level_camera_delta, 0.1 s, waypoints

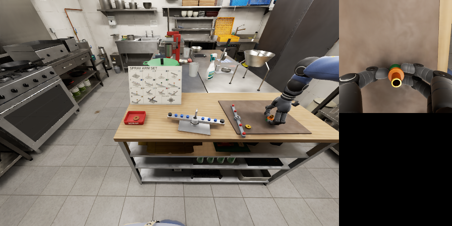R 674 542 553, -1 100 0, -19 0 -98, 25, tips 0 -26 158, 15 21 160, -15 22 160. Base. Camera 1410, 0 65 76, 100 1 0

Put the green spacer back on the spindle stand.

R500486500500500500485t500506498i500494498m500494498 B500501500
